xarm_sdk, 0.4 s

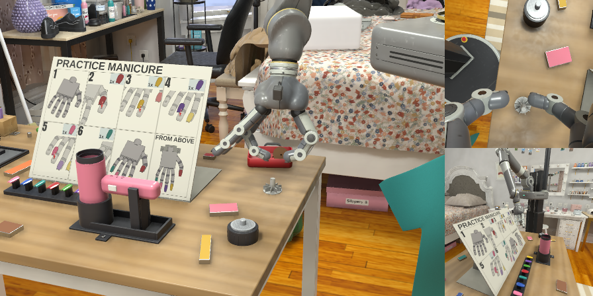R 299 262 93, -20 24 -95, 72 69 2, 26, tips 0 -26 158, 30 123 159, 0 23 160, -30 124 158. Base. Camera -633 968 558, 80 -49 -35, -53 -85 -2
arm.set_servo_cartesian([299.0, 262.4, 93.4, 178.8, -18.1, 134.2])
arm.set_gripper_position(145)
arm.move_thumb(0.0, -26.1, 157.7)
arm.move_index(30.3, 122.8, 158.8)
arm.move_middle(0.0, 23.3, 160.1)
arm.move_ring(-30.3, 123.6, 158.1)
base.move(0.0, 0.0, 0.0)

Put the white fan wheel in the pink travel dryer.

arm.set_servo_cartesian([315.8, 247.1, 95.7, 178.9, -18.4, 117.1])
arm.move_thumb(0.0, -26.4, 157.8)
arm.move_index(30.3, 125.5, 156.1)
arm.move_middle(0.0, 22.9, 160.2)
arm.move_ring(-30.3, 125.3, 157.1)
